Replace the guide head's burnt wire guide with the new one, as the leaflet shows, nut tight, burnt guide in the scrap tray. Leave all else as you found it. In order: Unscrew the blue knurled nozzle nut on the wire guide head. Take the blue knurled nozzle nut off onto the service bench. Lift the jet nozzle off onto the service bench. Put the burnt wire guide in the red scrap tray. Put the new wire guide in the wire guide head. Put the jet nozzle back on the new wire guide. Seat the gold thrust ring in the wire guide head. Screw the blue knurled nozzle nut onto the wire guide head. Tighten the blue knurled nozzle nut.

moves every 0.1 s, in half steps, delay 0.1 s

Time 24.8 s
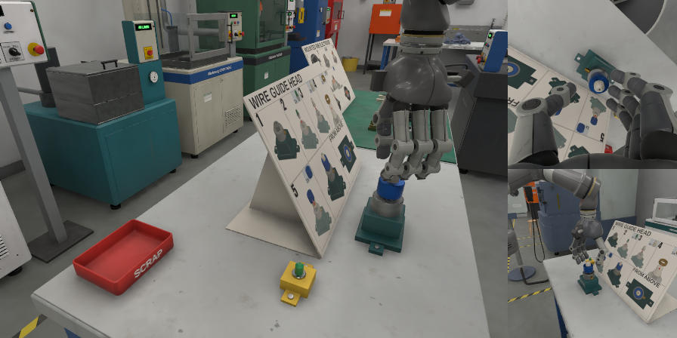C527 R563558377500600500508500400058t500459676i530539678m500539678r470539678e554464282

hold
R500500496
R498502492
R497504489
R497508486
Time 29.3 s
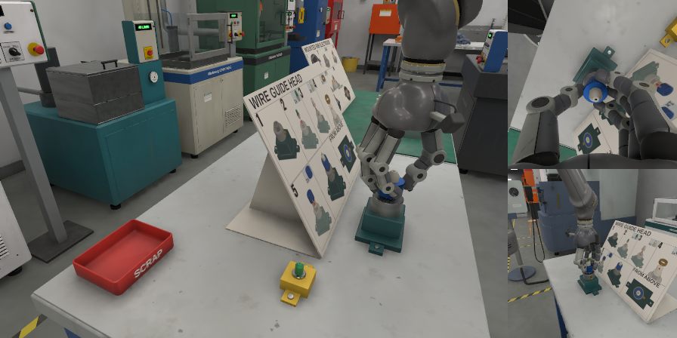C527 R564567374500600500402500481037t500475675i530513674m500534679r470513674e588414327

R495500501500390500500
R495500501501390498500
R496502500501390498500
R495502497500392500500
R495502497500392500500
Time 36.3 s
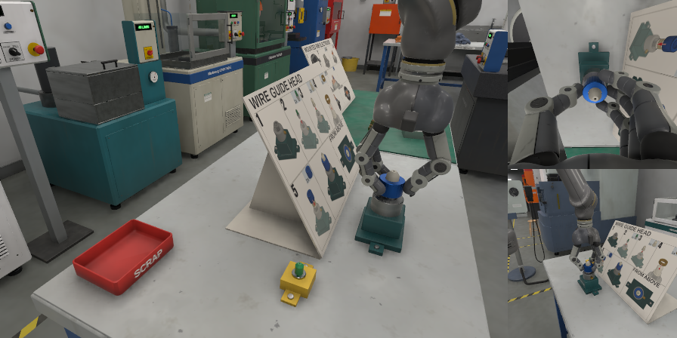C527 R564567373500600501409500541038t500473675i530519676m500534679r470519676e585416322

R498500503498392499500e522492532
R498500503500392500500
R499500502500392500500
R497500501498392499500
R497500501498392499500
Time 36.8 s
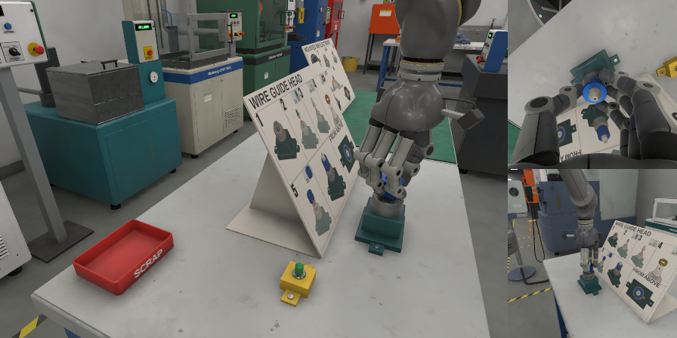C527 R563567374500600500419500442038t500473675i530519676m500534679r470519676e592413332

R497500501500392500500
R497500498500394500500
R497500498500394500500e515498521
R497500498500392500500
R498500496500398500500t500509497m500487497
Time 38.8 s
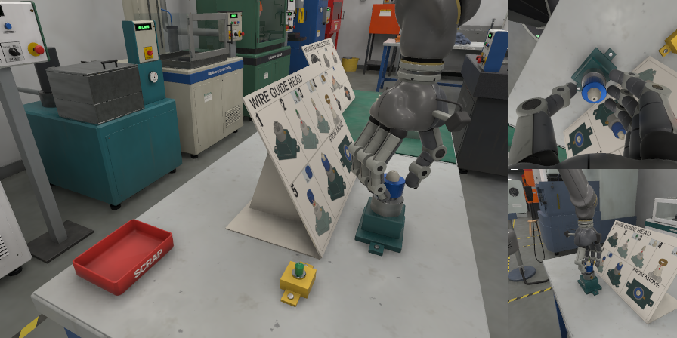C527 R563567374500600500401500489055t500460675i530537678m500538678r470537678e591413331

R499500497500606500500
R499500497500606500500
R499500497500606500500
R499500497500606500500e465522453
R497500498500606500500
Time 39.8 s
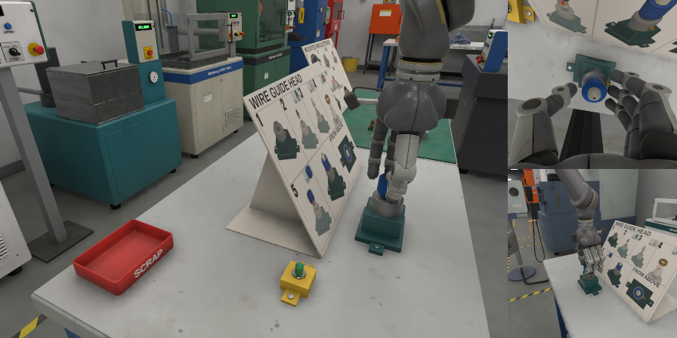C527 R562567373500600500538500592055t500460675i530537678m500538678r470537678e574424308

R498502503500608500500
R498500503500608500500
R499500502500608500500
R501500503500606500500
R501500503500606500500
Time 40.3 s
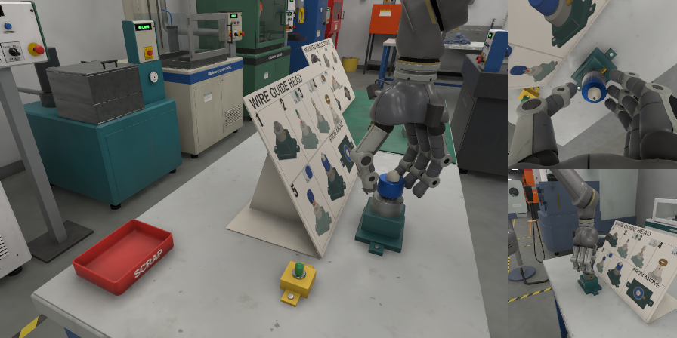C527 R562567373500600500599500514055t500460675i530537678m500538678r470537678e565437296

R501502503500606500500
R501502503500606500500
R502500504500606500500e473566467
R503500502500606500500t500503500i500496500m500496500r500496500
R503502499500608500500t500511500i500488500m500488500r500489500
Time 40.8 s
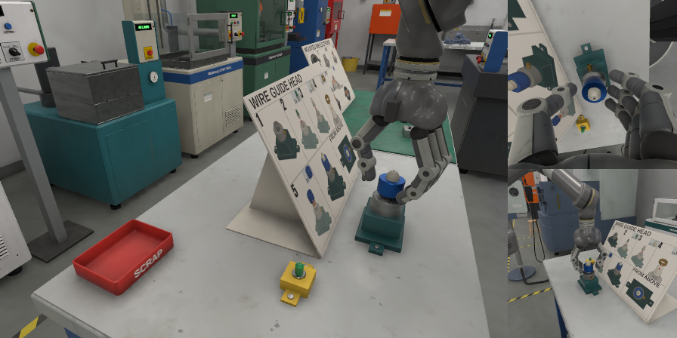C527 R562567374500600500563500422055t500460675i530537678m500538678r470537678e557453286

R503500499500600500500m500488500r500489500
R503500502500560500500t500511500i500495500m500499500r500496500
R501500503500520500500t500504500i500496500r500496500
Rt500503499i500498499m500494498r500499499
Rt500507498i500495499m500488498r500496499
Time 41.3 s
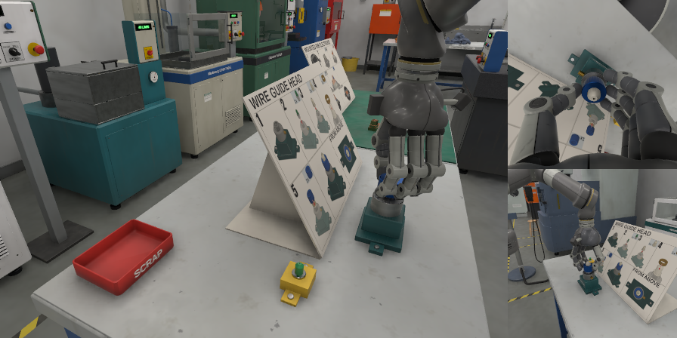C527 R563567375500600501508501400041t500470676i530526678m500534679r470527678e554465281

R498500499500492500500t500512496i500494498m500485497r500494498
R498500499500454500500m500487497
R497500501498412499500t500513496i500495499m500486497r500495499
R498500499498394499500t500513496m500485497
R497500498500390500500
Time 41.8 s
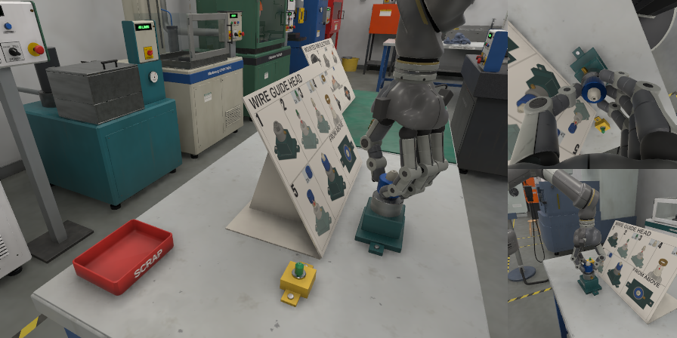C527 R562567374501600500551500414038t500472675i530519676m500533679r470520676e555459284

R498500496500392500500t500513496m500484496r500498500
R500500496500392500500
R500500496499392502500
R500500496499392502500
R502500497500392500500
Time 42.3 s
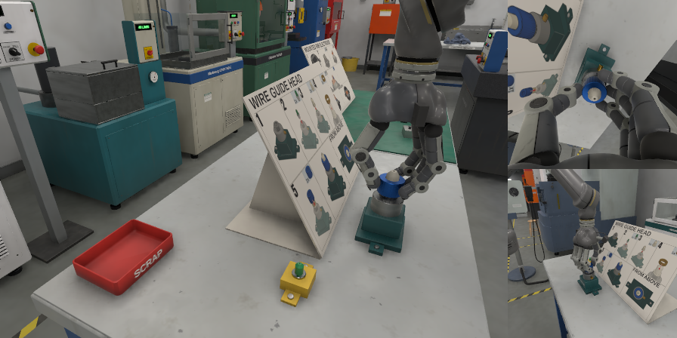C527 R562567374500600500600500501038t500472675i530518676m500533679r470518676e562442292

R503500495502392501500
R502500497500392500500
R504500498500392500500
R504500498500392500500
R505500499500392500500
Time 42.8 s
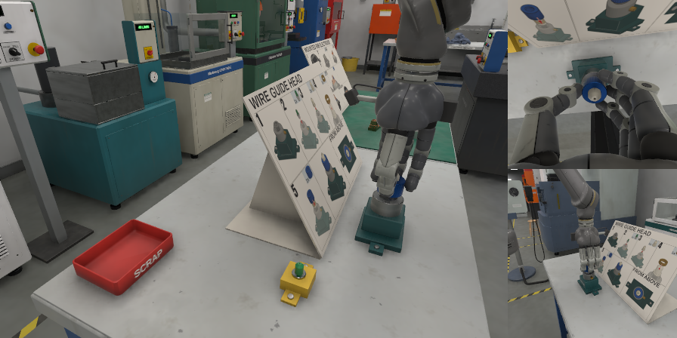C527 R562567373500600500549499587038t500472675i530518676m500533679r470518676e571428304

R504500500497392501500
R504500500498392499500
R503500502500392500500e532476540
R503500502500394500500
R503500502498392499500
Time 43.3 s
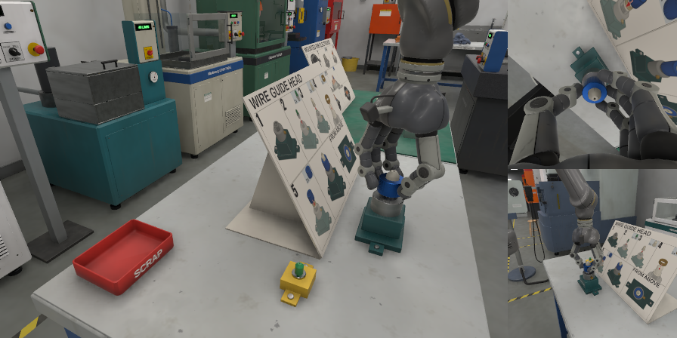C527 R563567373500600501449499586038t500472675i530518676m500533679r470518676e581418316

R502500504498392499500
R502500504498394499500
R501500503500394500500
R500500504500392500500i500499500m500482496
R500500504498392499500
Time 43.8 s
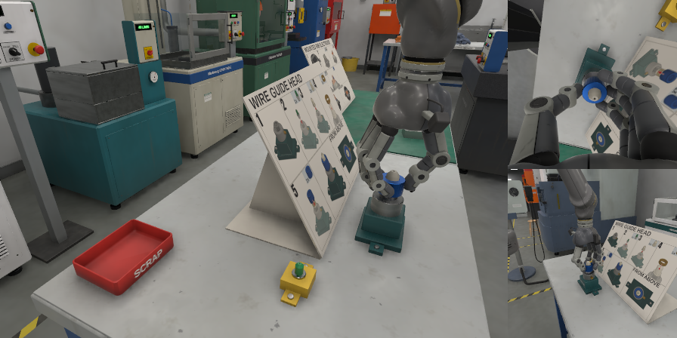C527 R564566374500600501400500500038t500472675i530518676m500533679r470518676e590414328

R498500503498392499500e517496529
R498500503500392500500
R497500501500392500500
R497500501500392500500
R497500501500394500500
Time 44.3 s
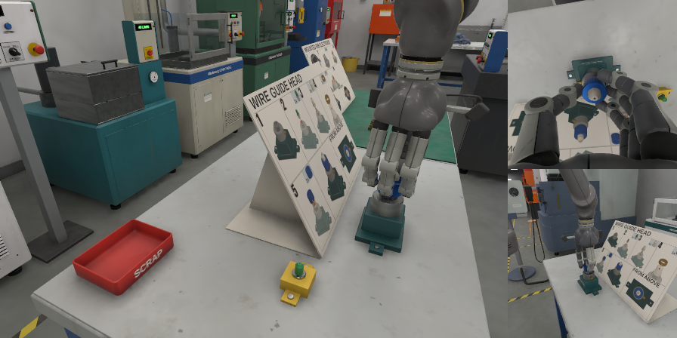C527 R563566374500600500450500414038t500472675i530517676m500533679r470518676e596412336

R496500500500394500500
R497500498501392498500
R497500498500400500500t500509497m500486497
R498500499500438500500t500503499m500495499
R501500498500478500500t500499500i500501500m500501500r500501500
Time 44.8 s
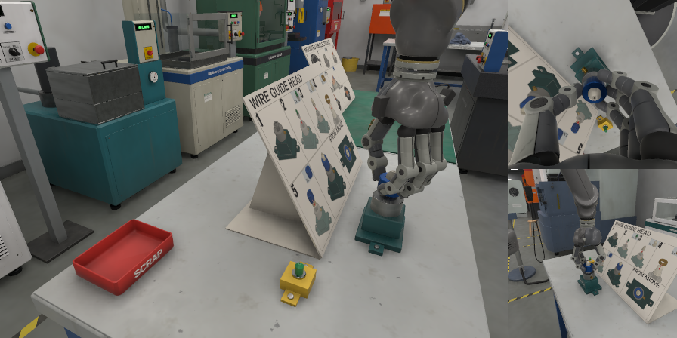C527 R562566375500600500543500410038t500472675i530517676m500533679r470518676e601412344

R501500498500500500500t500498500i500502500m500502500r500502500
R501500498500516500500t500497500i500504500m500503500r500504500
R501500498502552501500t500496500i500505500m500504500r500505500
R503500499502590501500t500489500i500516501m500507499r500515501
R503500499500606500500i500516502m500503499r500515502
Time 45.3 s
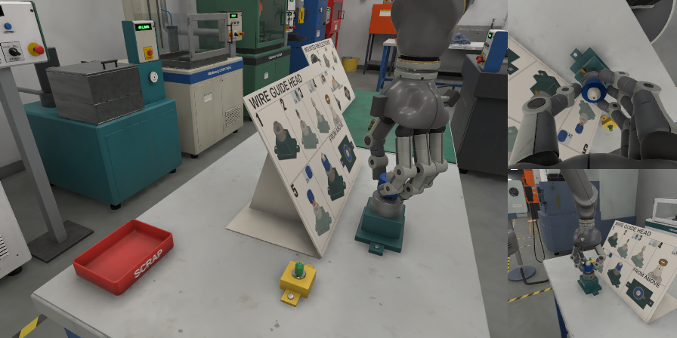C527 R562566374500600500520500402047t500467675i530521676m500537679r470522676e601411343

R502500501500608500500t500495500m500499499r500512502
R502500501500606500500i500506501r500506501
R504500498500606500500
R504500498500606500500i500502500r500502500
R502500497500608500500
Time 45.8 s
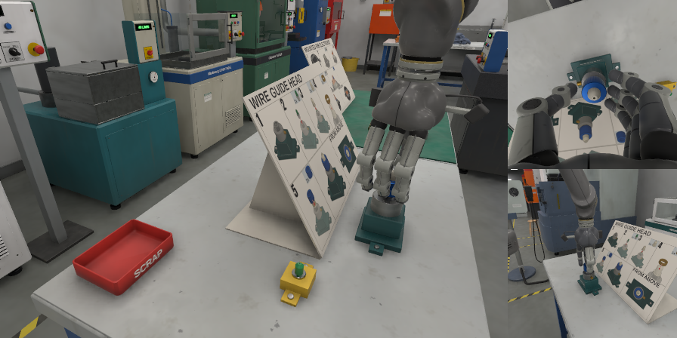C527 R563566374500600500426500433054t500460675i530536678m500538678r470536678e596412337

R501500498500608500500
R499500497500606500500
R499500497500606500500
R499500497500608500500
R499500497500608500500
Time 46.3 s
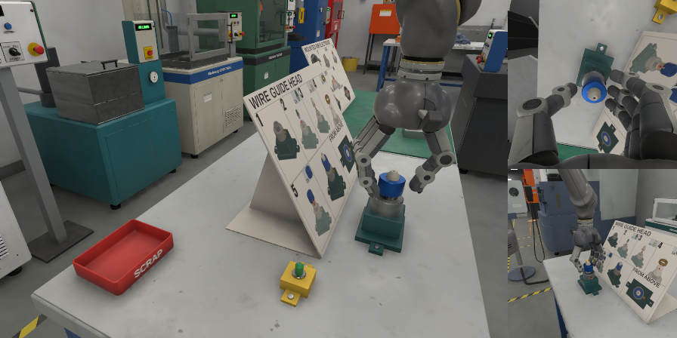C527 R563566373500600500405500530054t500460675i530538678m500538678r470538678e590413329

R499500497500606500500e468514460
R498500499500606500500
R497500498500606500500
R497500498500606500500
R498500499500606500500
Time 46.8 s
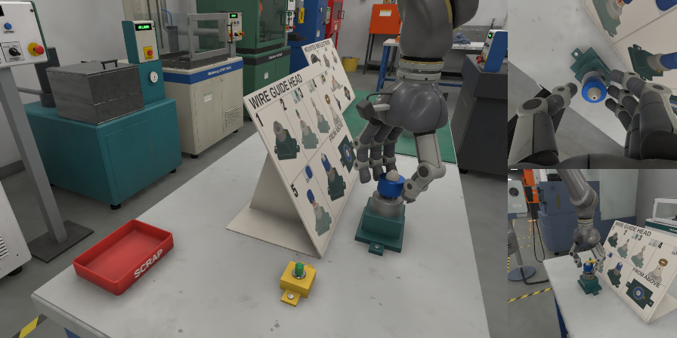C527 R563566373500600500477500597054t500461675i530538678m500538678r470538678e582417318

R497500501500608500500
R497500501500606500500
R497500501500606500500
R497502501500606500500e459546447
R498502503501606498500
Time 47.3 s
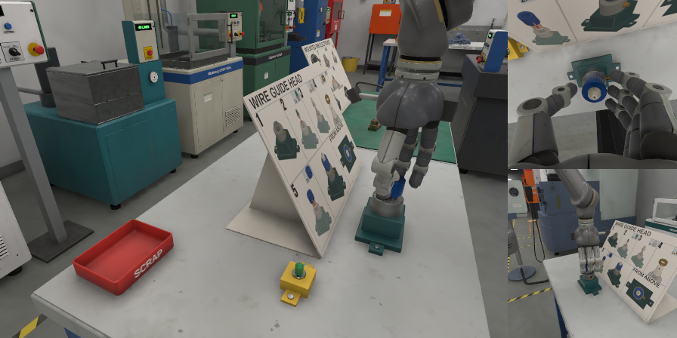C527 R562566373500600500572500569054t500461675i530538678m500538678r470538678e573425306

R498500503501606498500
R501500503500608500500
R501500503500608500500
R501502503500606500500
R501502503500606500500
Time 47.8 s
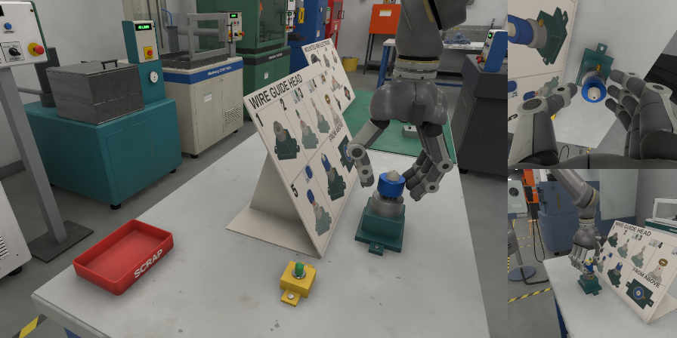C527 R562566374500600500596500473054t500461675i530538678m500538678r470538678e563440293

R503500502500608500500
R503500502500606500500t500503500i500496500m500496500r500496500
R503500502500606500500t500511500i500489500m500488500r500489500
R503500502500600500500i500489500m500488500r500489500
R502502501500562500500t500511500i500489500m500497500r500489500
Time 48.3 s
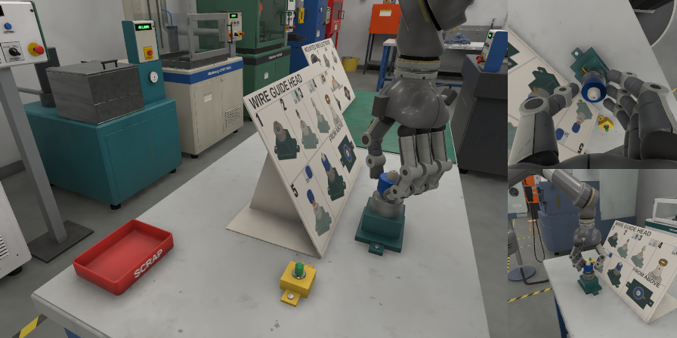C527 R562566374500600500527500404044t500466675i530531678m500533679r470531678e556457284

R499502502500520500500t500499500i500502500m500498499r500502500
Rt500503498i500502499m500495498r500502499
R500500500t500508497i500500499m500490498r500500499
R500500500500492500500t500511496i500496498m500490497r500496498
R500500500500454500500t500513496i500494499m500488497r500494499
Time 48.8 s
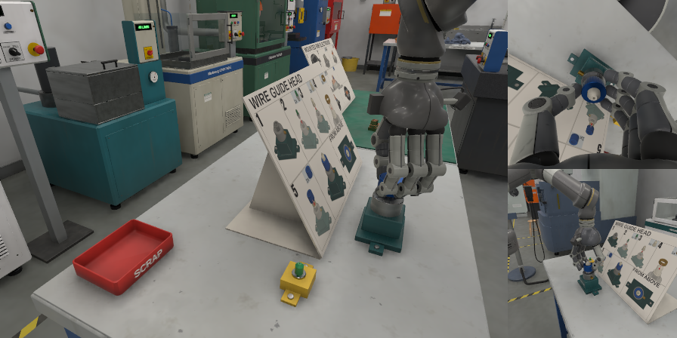C527 R563566374500600500510500400039t500470675i530527677m500533678r470527677e554462283

R498498499500412500500i500495499r500495499
R497498498500394500500t500512497m500487498
R498498496500390500500i500497500m500486497r500498500
R499498497500392500500t500512497r500498500
R499498497502392501500m500485497r500498500
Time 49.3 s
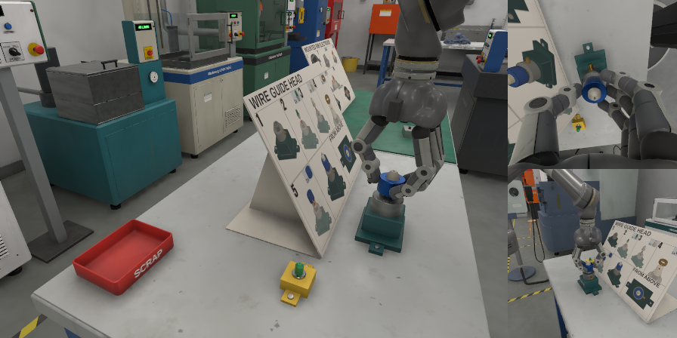C527 R562566374500600499582500442038t500472675i530521676m500533679r470522676e558449288

R500498496502390501500
R500500496500392500500
R502500497500392500500t500513496i500499500m500484496r500499500
R502498497500392500500
R504500498500392500500
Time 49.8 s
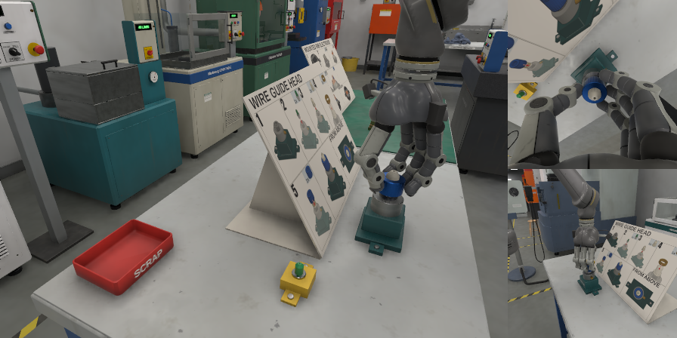C527 R562566373500600500591500542038t500472675i530520676m500533679r470520676e567433298

R504500498500392500500
R504498498500392500500
R504500500500394500500
R504500500497392501500
R504498500498392499500
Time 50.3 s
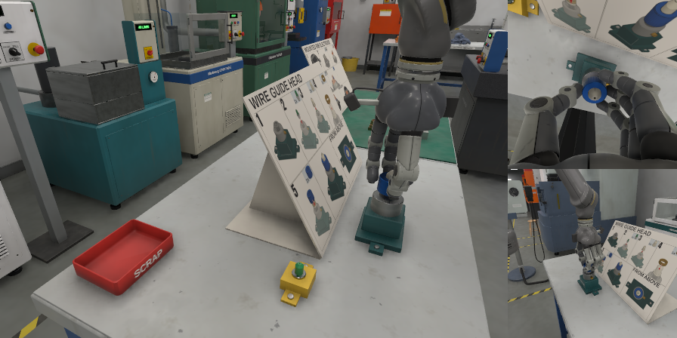C527 R562566373500600501510499600038t500472675i530519676m500533679r470519676e577421311

R503500502500392500500
R503500502500392500500
R502498504498394499500
R502500504498392499500
R501500503500392500500
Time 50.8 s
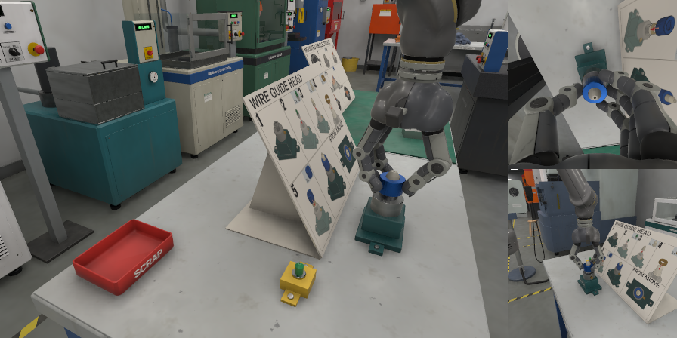C527 R563566373500600500419500559038t500472675i530519676m500533679r470519676e586415323

R500498504500392500500
R500498504498394499500e522494530
R498498503498392499500
R498498503500392500500
R498496503500394500500
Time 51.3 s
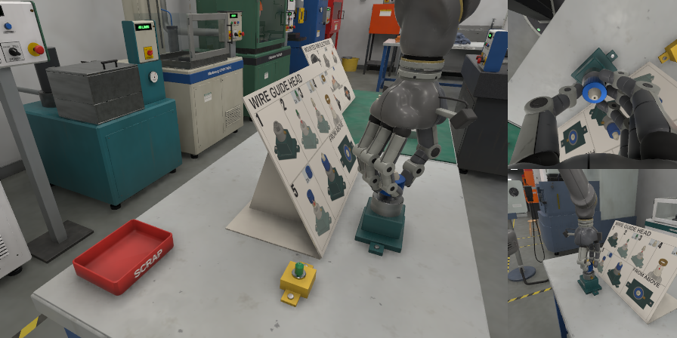C527 R563566374500600500409500459038t500472675i530519676m500533679r470519676e594412333

R496496502500394500500
R497498501498392499500
R497498501498392499500i500499500m500482496r500499500
R497498501500392500500
R498498499500392500500e516498517
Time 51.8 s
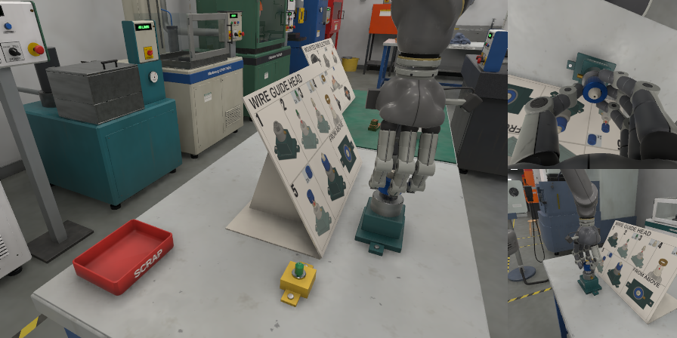C527 R563565375500600500489500401038t500473675i530519676m500534679r470519676e600411341

R499498497500400500500
R498498499500440500500
R500498500500480500500
hold
hold
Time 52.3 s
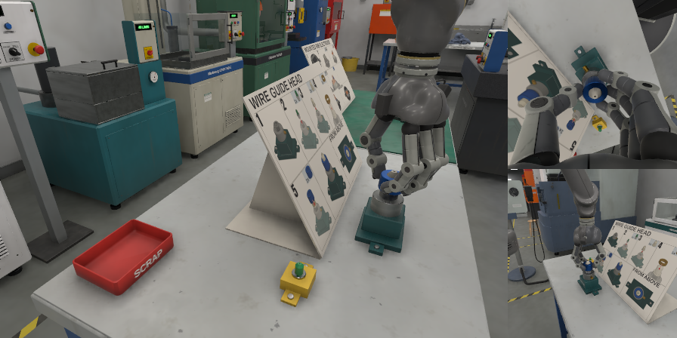C527 R562565374500600500547500412038t500473675i530518676m500534679r470518676e603411344

R499488502
R500472504e524488498
R500460504
R500456500500502500500
R490460485500504500500
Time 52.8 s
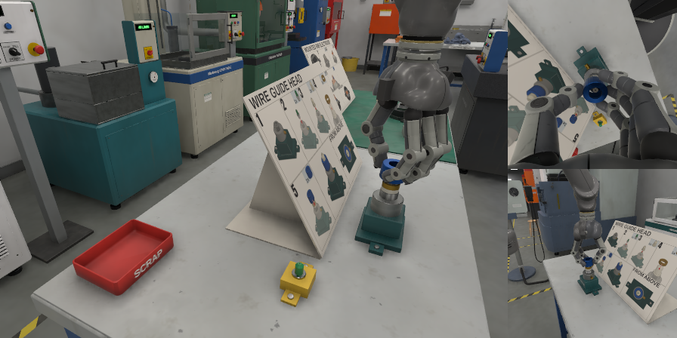C527 R562558375500600500546500411038t500473675i530518676m500534679r470518676e607409343

R481470470500506500500
R470498449500510500500
R457528432500514500500
R454552425498516499500
R456564429500516500500
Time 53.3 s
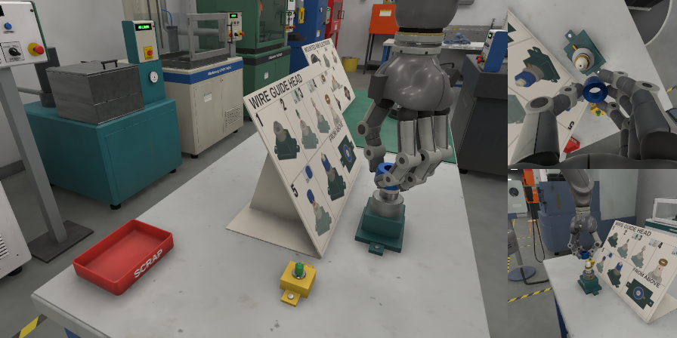C527 R554558362500600500537500407038t500473675i530518676m500534679r470518676e607407337

R465572439499516502500
R469578446499514502500t500512497m500480495
R477582460499514502500
R485578475499512502500
R493562489499508502500
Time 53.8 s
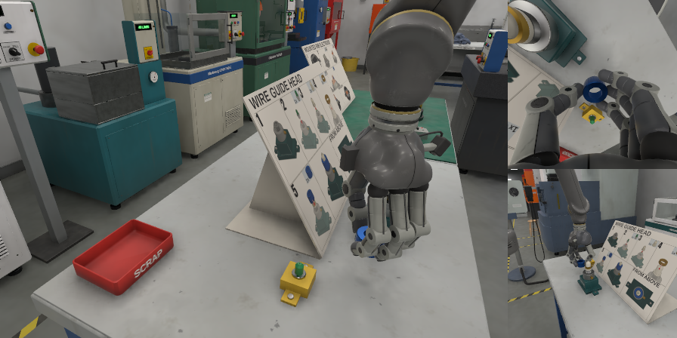C527 R546579348501600500524500403038t500473675i530518676m500534679r470518676e585418336

R499544497502504501500
R500526500502502501500
R500514500
R502506501
R502502501
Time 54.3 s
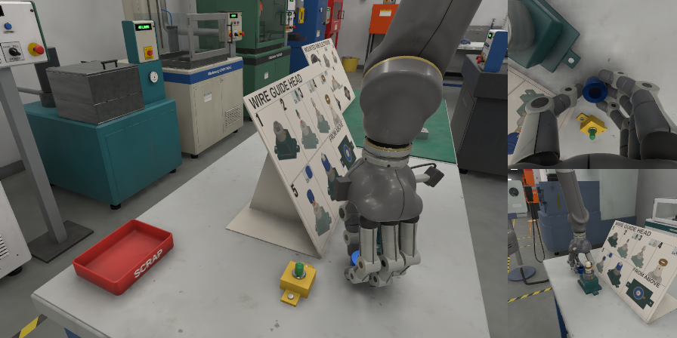C527 R545588347500600500520500402038t500473675i530518676m500534679r470518676e576426337

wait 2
Rt500509497m500485496
Rt500503499m500495499
R502502501500500500500t500499500i500501500m500501500r500501500
Rt500498500i500502500m500502500r500502500
Rt500497500i500504500m500503500r500504500
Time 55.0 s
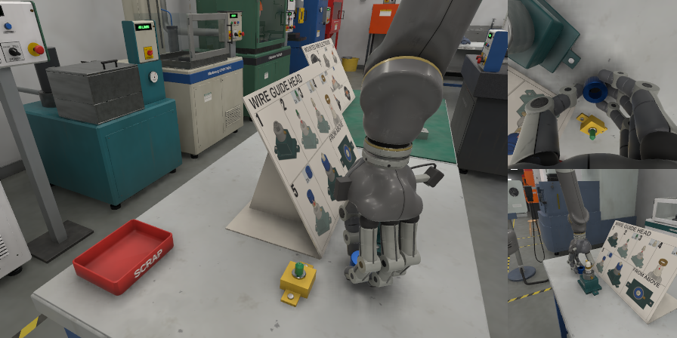C527 R545588347500600500521500402040t500472675i530518676m500535679r470518676e576426338

Rt500496500i500505500m500504500r500505500
Rt500488500i500517501m500510499r500516501
Ri500516502m500506499r500516502
Rt500491500i500513502m500500499r500513502
Rm500496499r500507501
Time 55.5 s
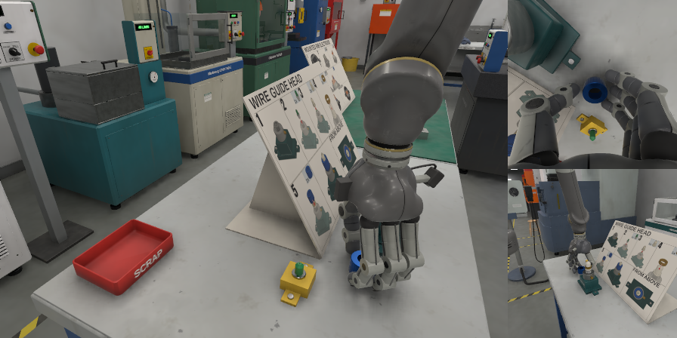C527 R545589347500600500521500402058t500463676i530533677m500544679r470532677e576426338

R498496499i500503500
R500486500m500498500
R500474500i500501500
R502458501500502500500
R502444504498504499500t500504500i500496500m500496500r500496500
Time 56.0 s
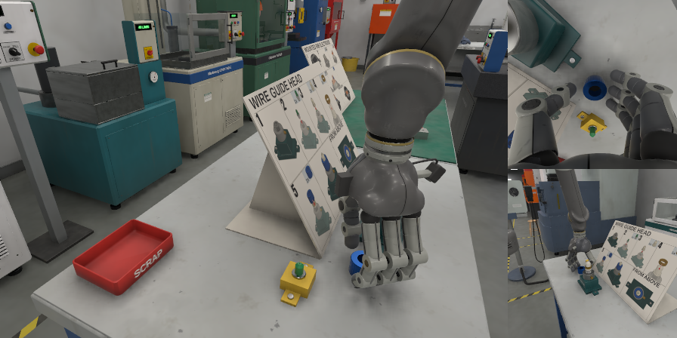C527 R545585347500600500521500402058t500459676i530539678m500540678r470539678e578424337

R507426511497508501500t500510500i500490500m500489500r500490500
R514416523496512500500t500504500i500498500m500498500r500498500
R525416536496514500500t500502500i500498500m500498500r500498500
R531422549496514500500t500501500i500499500m500499500
R538434561494514499500t500507498i500495499m500495499r500496499
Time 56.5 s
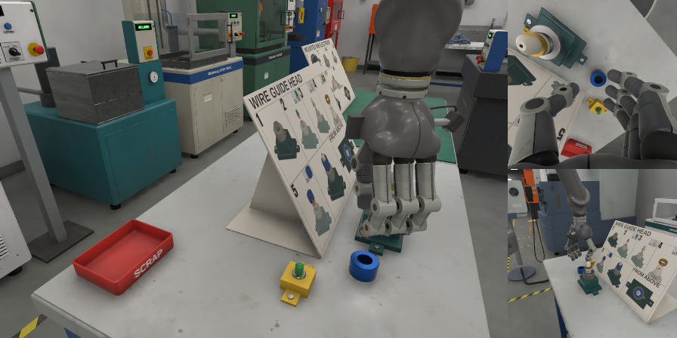C527 R548565352499600498512498401047t500464676i530534678m500535678r470534678e597411336

R545446569495514497500t500503500i500497500m500497500r500497500
R545462572497514498500t500503500r500499500
R542480570497512498500t500507499i500496500m500496500r500496500
R530500551497508498500t500500501i500499500m500499500r500500501e501504514
R519516530498506499500t500506499i500496500m500496500r500496500
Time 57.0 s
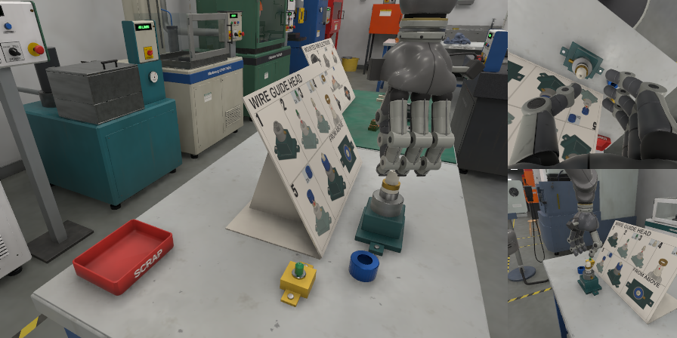C527 R560552370499600494499494400038t500469675i530530678m500530678r470531678e611406338

R509520512t500498501i500500501m500500501r500499500
R504514505m500500501
Ri500501500m500501500
hold
hold
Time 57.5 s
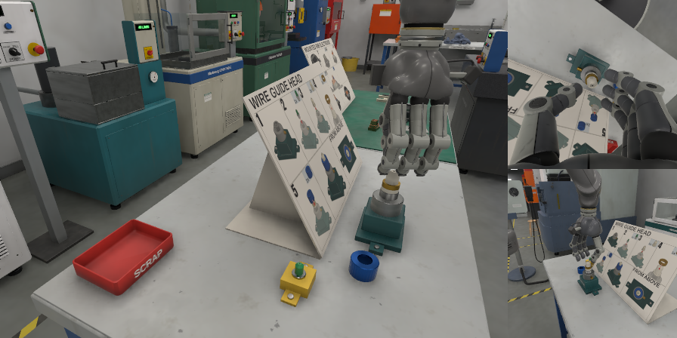C527 R563556374500600493497493400036t500470676i530529679m500529679r470529678e608408341

R501512498
R501522498
R498528499
R498526499t500504500i500496500m500496500r500496500
R501520498t500512500i500488500m500488500r500489500
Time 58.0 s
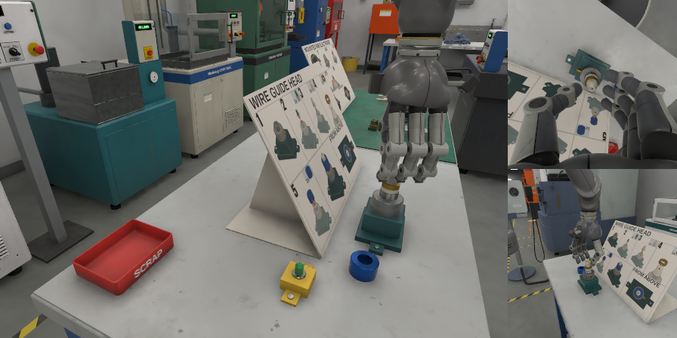C527 R563560374500600493497493400037t500469676i530529678m500529678r470529678e606409343

R503512499i500488500m500488500r500489500
R500508500t500502500i500499500m500499500r500499500
R500504500t500504498i500499499m500498499r500498499
Rt500507497i500498499m500496498r500498499
R500502500
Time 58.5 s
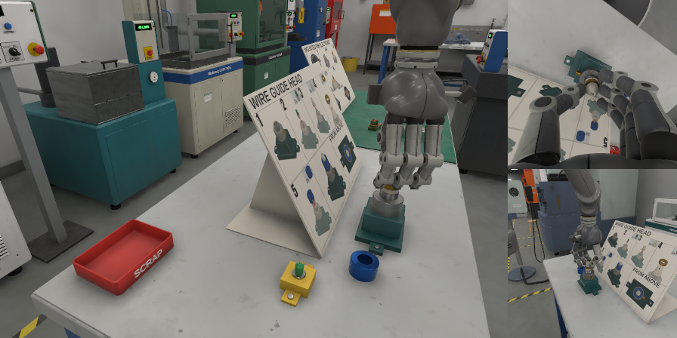C527 R563563374500600493497493400021t500477676i530520678m500521678r470521678e604411345

Ri500497499
Rm500494499r500498500
hold
Rm500494498
R500498500t500505499i500499500
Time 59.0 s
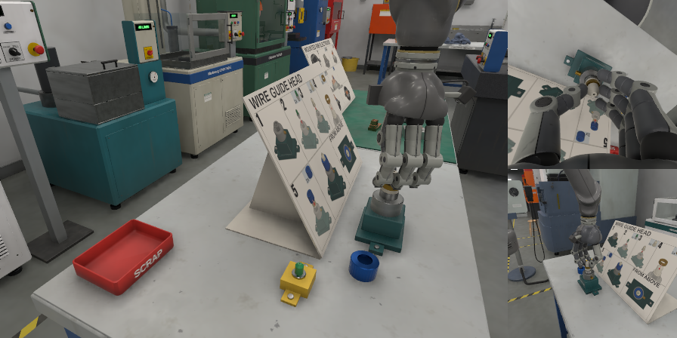C527 R563563374500600493497493400018t500480675i530517677m500521678r470517677e604411345

R500486500
R500474500500502500500
R503466507500504500500
R508468521500506500500
R518486548498512499500i500499500m500492498r500499500
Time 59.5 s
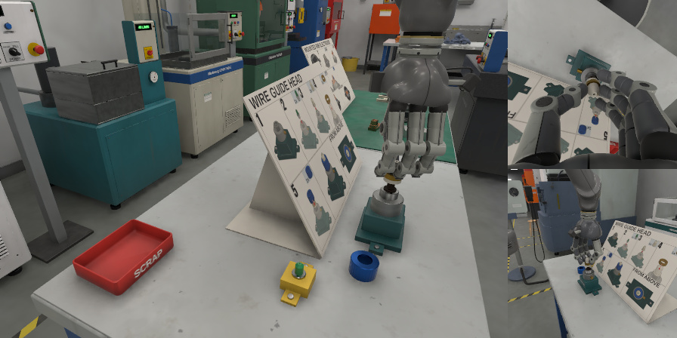C527 R563558375499600493495493400018t500481675i530516677m500522678r470517677e607409343

R526510572498518499500
R531532587497520501500
R531546587497522501500
R528560578500524500500
R524572564500524500500
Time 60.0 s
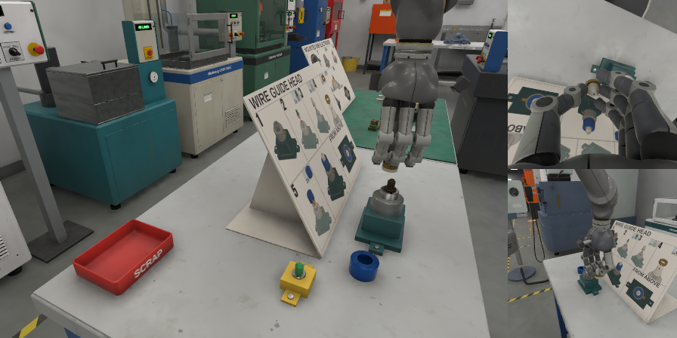C527 R571564396498600491477491403018t500480675i530515677m500521678r470516677e606413354

R517580545499520502500
R511578528501518503500
R504562512502514501500
R501544503
R498526499502502501500
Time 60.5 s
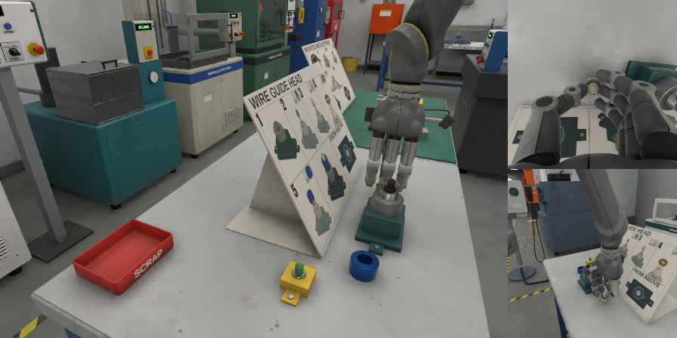C527 R574584405496599490461490408018t500480675i530515677m500521678r470516677e601427371

R501514498
R501506498
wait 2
Rt500504499m500494498
Rt500501500m500498500
Rt500499500i500501500m500501500r500501500
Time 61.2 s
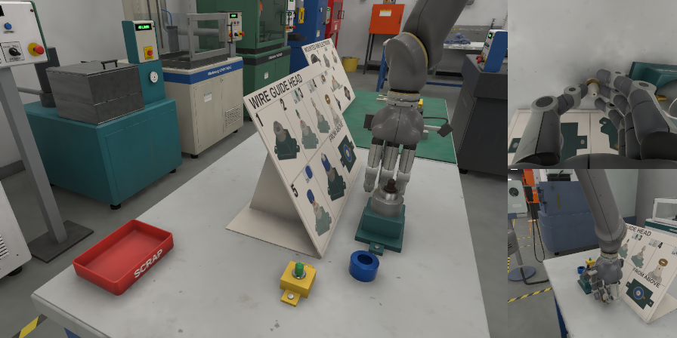C527 R574586405496600491461490409019t500480675i530515677m500522679r470516677e600429373

Rt500498500i500503500m500502500r500503500
Rt500497500i500504500m500503500r500504500
Rt500495500i500505500m500504500r500505500
Rt500490500i500510501m500507500r500510501
Ri500509501m500505499
Ri500507501
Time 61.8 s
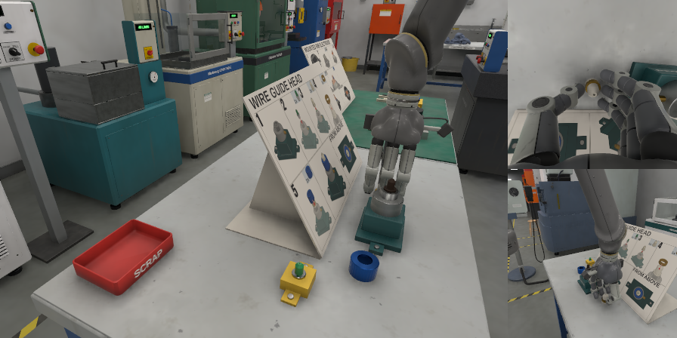C527 R574587404496599491461490409032t500473675i530523677m500528679r470524678e600429373

Rr500503500
R500498500r500502500
R500488500i500501500
R500476500i500501500
R500460500m500499500
